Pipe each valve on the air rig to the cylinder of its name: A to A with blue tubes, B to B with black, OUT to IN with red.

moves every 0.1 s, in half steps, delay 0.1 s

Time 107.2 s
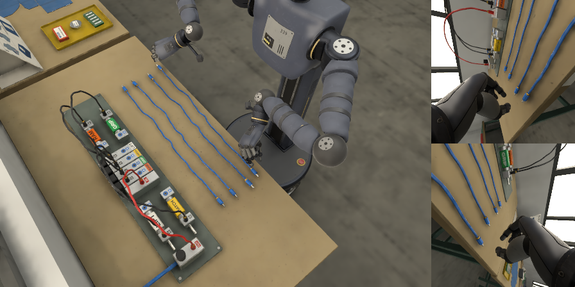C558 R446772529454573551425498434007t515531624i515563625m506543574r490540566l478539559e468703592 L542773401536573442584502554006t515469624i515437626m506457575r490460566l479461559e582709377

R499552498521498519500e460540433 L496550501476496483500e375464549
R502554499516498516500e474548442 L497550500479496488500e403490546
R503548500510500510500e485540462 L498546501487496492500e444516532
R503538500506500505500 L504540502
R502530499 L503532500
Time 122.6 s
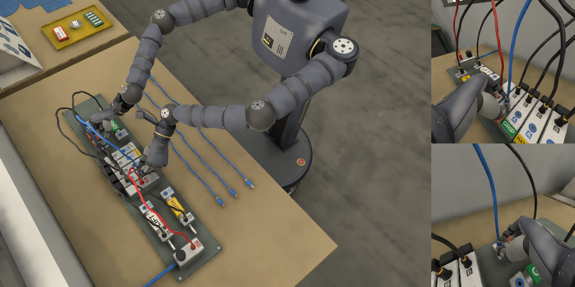C558 R400771424486580441401493515007t516532624i515563626m507545563r490542556l478542551e457717523 L443768392442580485483506598008t515469624i515436625m507456566r490459559l479460553e541708405

R529430563514494502500m500499508r500498507l501498506e476450573 L559434510496508488500i500501500r500500504l500501503e537442452
R541434579521488505500m500501505l500499504e478442584 L573440507493514480500m500500503r500500503
R551446586526484506500m500500503r500499503 L579454505490518472500m500500502r500500502l500500502
R554458587532484507500t499500500m500500502r500500502l500500502 L578468504488520469500m500500502r500500502
R554466587532484507500m500500502r500500502 L578476504489522466500r500500502l501500502
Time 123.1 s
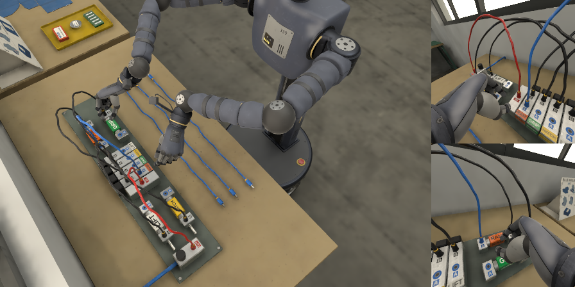C558 R411756444486589456401486504007t516531624i516563626m507544570r490540563l478540556e452704544 L462754394455588485497516599007t515469624i515437625m507457571r490460564l478461557e552694393

R549476583532484507500m500500502e502464565 L577482502489522466500m499500502r500500502l501500502
R545482581533482509500m500500502r500500502l501500501e504466558 L574488501490522468500m499500502
R541490576535482507500m499500502r500500502e505474553 L573496500488520469500l500500501
R536498572533484506500m499500502l500500501e508482546 L572502498488520469500e520484491
R531504569532484507500m500500502e506486540 L568506496488522469500m500500501e532470487
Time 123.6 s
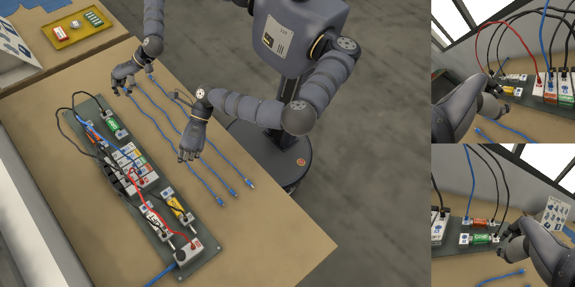C558 R422752466484597481403481484007t515531624i516563626m506544573r490540566l479540558e453697559 L483752394479596481522524595007t515469624i515437625m506457574r490460566l478461559e563686386

R529510565532484507500l500499501e509490537 L567512497490522468500
R527514562532484507500e509494530 L569514498490520468500
R524514562532484507500e509492530 L567516497488520469500
R523520560533484509500 L565520496488522469500
R519522558533484509500 L565524496488522469500
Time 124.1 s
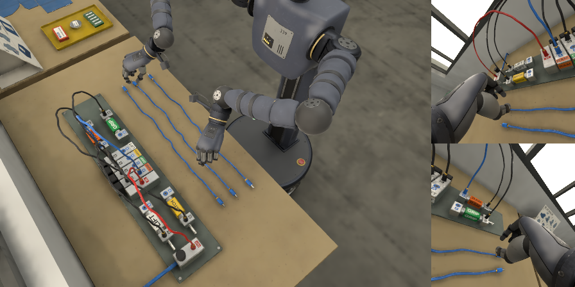C558 R429756484477597507408481465007t515531624i516563626m507544574r490540566l478539559e456695569 L501756393502596473547523585007t515469624i515437625m506457574r490460566l478461559e570680383

R519526558532484507500 L567528497488520469500
R518526556530484508500 L565526496488520469500
R518530556530484508500 L565528496488520469500
R516530555532484507500 L565528496488520469500e519508492
R516530557532484507500e505504518 L565530496490520468500e520520491
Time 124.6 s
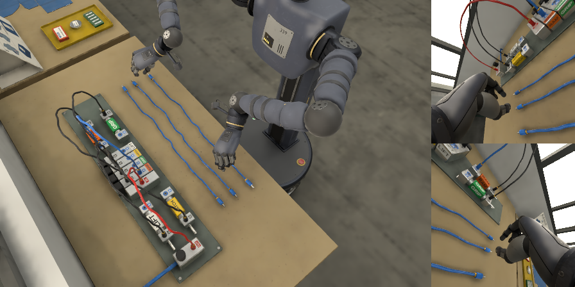C558 R433763500467590530416487447007t515531624i516563626m507544574r490540566l478539559e458697575 L520763391521589460568516572007t515469624i515437625m506457574r490460566l478461559e575680381

R516528555532484507500 L565530496490520468500e521520488
R517526552530486508500 L561528496489520471500e521528488
R516526547527488508500 L555524498489518474500e520524486
R511520536518490505500 L542520497492512481500e513518494
R505510521511494502500 L526512499496508488500
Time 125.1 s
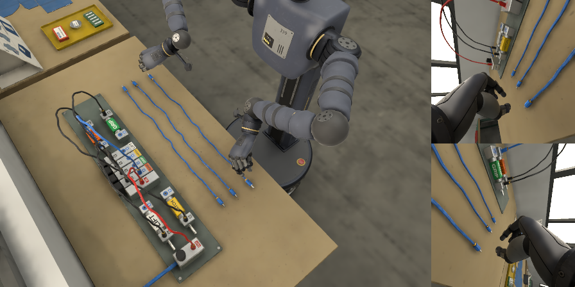C558 R436769513457578546424497435007t515531624i516563626m507544574r490540566l478539559e460698580 L535770390534578447581504558007t515469624i515437625m506457574r490460566l478461559e581686378

R502506510 L512504499498504494500
L503500500
hold
hold
R502512499506498505500 L498510501495498496500
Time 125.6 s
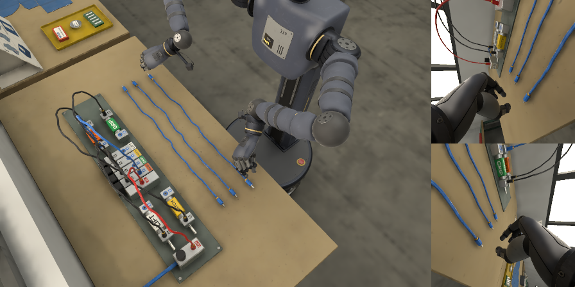C558 R436770515457577547425498434007t515531624i516563626m507544574r490540566l478539559e461699580 L537770390535576446582502557007t515469624i515437625m506457574r490460566l478461559e581686378

R502524499512498511500e488522472 L498524501489498491500
R504542499519496516500e482534457 L497542502480498485500
R504552499521496519500e480540443 L496552505476498483500
R504554499517496517500 L497554507481498487500
R503548498510498510500 L500548503487498492500
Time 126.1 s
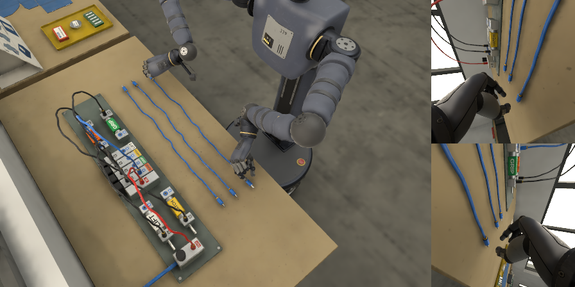C558 R437780515445562556427498431007t515531624i516563626m507544574r490540566l478539559e456707569 L536780390545562436581502558007t515469624i515437625m506457574r490460566l478461559e566697383

R503538500 L503538500
R503530500501500502500 L503530500
R500520500e504522499 L500520500
R500514500e505518507 L500514500
Re503510505
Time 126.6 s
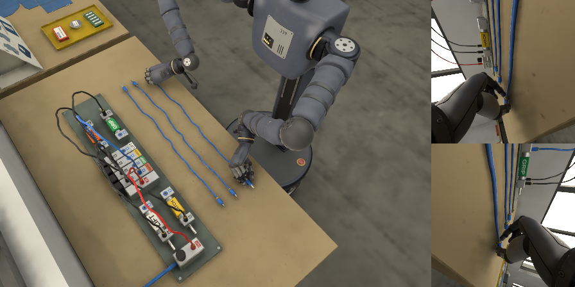C558 R437787515444560557428498431007t515531624i516563626m507544574r490540566l478539559e456713566 L537788390546560434581502559007t514469624i515437625m506457574r490460566l478461559e563703385

L500502500
Li500501500
Ri500499499 Lt502500500
Rt501503501i501494500 Lt502496500i501505500
Lt501495500i501506500
Rt501504500 Li501506500
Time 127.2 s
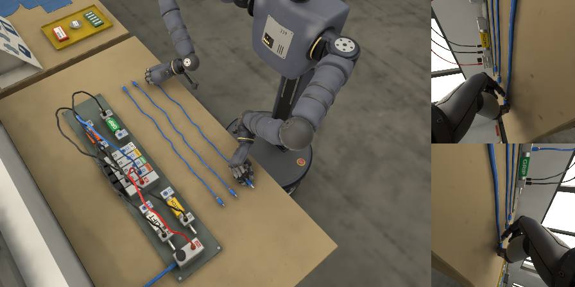C558 R437787515444560557428498431004t514533625i516561626m507544574r490540566l478539559e457713566 L536787390546560434581502559004t514467624i515438626m506457574r490460566l478461559e563703385

Rt501506499i501492499 Lt501496500i501508499
Rt501503499i501491499 Lt501500500i501509499
Rt501505499i501493498 Lt501496499i501508498
Rt501511497i502488495m500500498r500500498l501500498 Lt501490497i502512496m500500497r500500498l501500498
Rt502517494i503483492m500500497r500500497 Lt502483494i503517493r500500497
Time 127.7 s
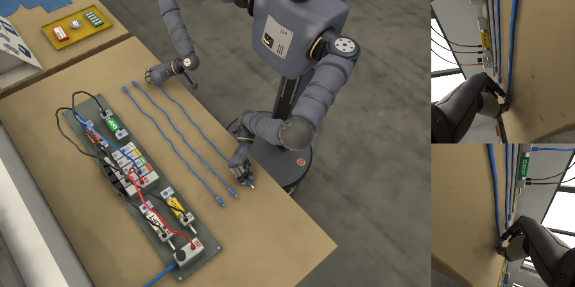C558 R437787515444560557428498431001t514534625i516558626m507544574r490540566l479539559e457713566 L536787390546560434581503559001t514465624i516441627m506457574r490460566l479461559e563703385

Rt502517494i503482493m500500497l501501497 L503502500i503517493m500500497l501500497
R500496500t502517494m500500497r500500497 L503496500t502484495i503519493m500500497r500500497
R501490502m500500497r500500497l501500498 L501492502m500500497r500500497l501500498
R500490500t502514495i503484494m500500497r500500497l500500498 L500492500t502487496i503516494m500500497l500500498
Rt501509497i502489496m500500497r500500497l500500498 Lt502491497i502510496m500500497r500500497l500500498
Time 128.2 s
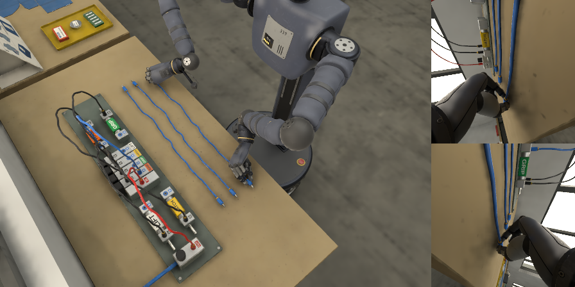C558 R437786515444560557428498431000t514535624i516558626m507544569r490540561l479540555e457712567 L536786390546560434581502559000t514465624i516443626m506456569r490460561l479461555e563702385

Rt501508498i501491497m500500497l500500498 L500498500t501492497i501508497m500500497l500500498
Rm500500497r500501497l500501498 Lm500500497r500499497l500499498
R500496500t502511497i502490497m500500497 L500496500t501489497i501510497
R500480500496500498500t502515495i502486495l500501499 L500480500504500502500t502485495i502514495m500499498l500499499e510480493
R500462500491500491500t502516495i502485495m500501498r499501499l500501499 L502462499509500506500i503515495m500499498r500499499l500499499
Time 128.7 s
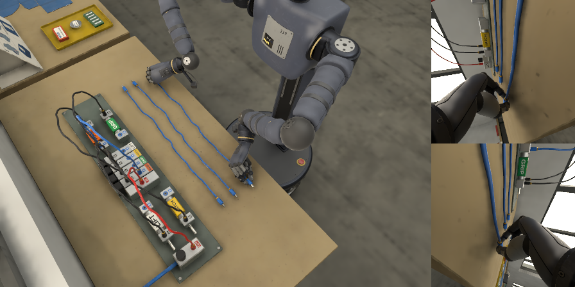C558 R437785515444561556428498431001t514535625i516558626m507544565r490541558l479541552e457711568 L536785390546561435581502559001t515465624i516442626m506456565r490459558l478460553e564701384

R502446496487504482500m500501498l500501499 L502446499520496508500m500499498r500499499l500499499
R504438492488508472500t502515495r499501499l500501499 L499440498530492508500l500499499e565436471
R507440485490510468500 L496442498535490505500r499499499e569438476
R508450484490512465500t502516494i503483493r500501499 L496450498536490502500e569452480
R509456481490512465500t502515495i503485494 L496456498536490502500e569464483
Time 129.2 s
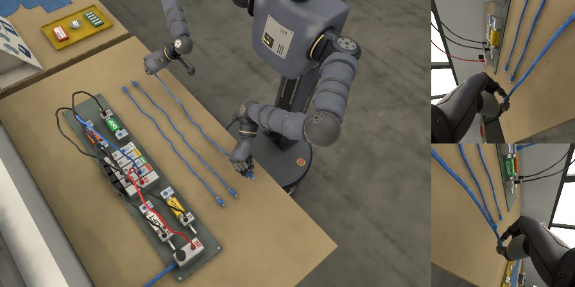C558 R439771512465578553424509436001t514535624i516558626m507545563r490542556l478542551e459703577 L536771391546577456577490563001t514464624i517442626m506455563r490458557l478458551e580687378

R509458481490512465500r500501499 L496458498536490502500e567472487
R509460481490512465500 L496460498536490502500e564474490
R509462481492512464500 L495462496536490502500
R507462483493512466500 L493460497536490502500
R509464481493512466500 L493462497537490501500
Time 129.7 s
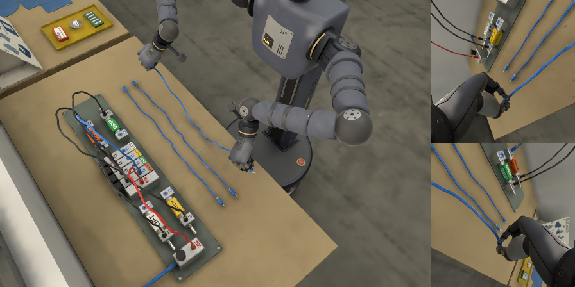C558 R443761507497588548423529443001t514535624i517557626m507545563r490543556l478542551e459697578 L535761391547588488572471563001t514464624i517442626m506455563r490458557l478458551e596681376

R508462477490514465500 L492462496536488502500t503486496m500500499r500499499
R508462470489514466500 L488462494534488503500
R506460464487516468500e493484483 L484462494533486506500
R506460459485516469500e492482479 L478462493533486509500
R505462452482518471500 L473462492532484511500
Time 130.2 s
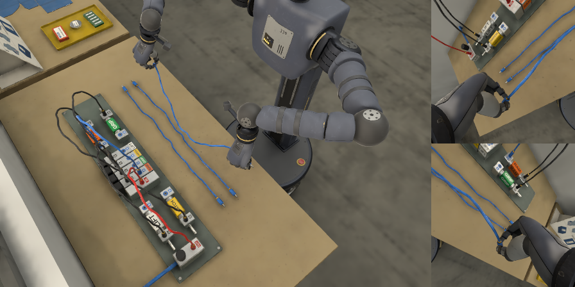C558 R446750498530588536427546449001t514535624i517557626m507545563r490543556l478542551e458693574 L531751391542588521566454559001t515464624i517442626m506455562r490457556l478458551e604680375

R504462443482520474500 L466462490531482513500
R501462436479522478500 L458460488528480515500t503485495
R500462427477524482500 L451462486524478517500
R498464418475524486500 L444462486519478521500
R495464410474526491500t503515495 L438464485516476523500e488498501
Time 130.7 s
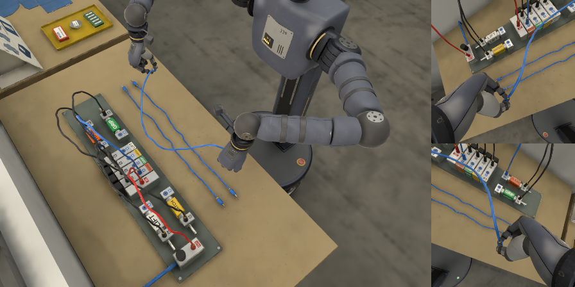C558 R447740479552585511427550454001t514535624i517557626m507545563r490543556l478542551e455692565 L518740389523585548563449559001t515464624i517442626m506455562r490457556l478458551e604682375

R493466407473528497500 L432468484513474525500e484496502
R491470404473528500500t504517494i502484494 L427472480508474526500
R487476402475528503500t503517494 L422478476504474527500
R483482402475528506500e493494449 L416484471501474526500t503484495i501517494
R476488407475528510500t502519493i503481493 L410492466498474526500t504481493i502520492
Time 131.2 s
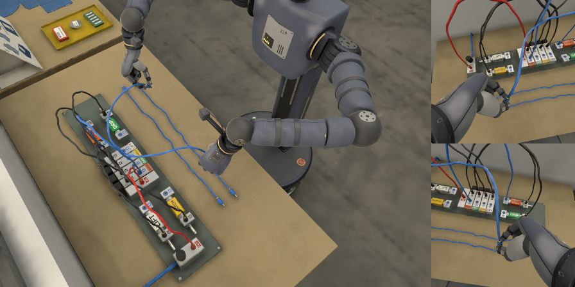C558 R444733452550584478416541463001t516535624i516558626m507545563r490543556l478542551e453691552 L497733384491582556558459570001t515464624i516442626m506455562r490457556l478458551e597682375

R472494412478528513500t503522492i504478491 L406500464493476525500t504478491i503523490
R467504418480526517500t503525490i504475489 L404508460487478524500t504476490i505526489e444504510
R463512426483524522500t503527488i505473487 L404516457483478522500t503474488i505528486e434502514
R460520436486522522500t503530487i506470485 L406524454482480520500t504471487i503532484
R459526441487522524500 L409532454481482518500i506531485
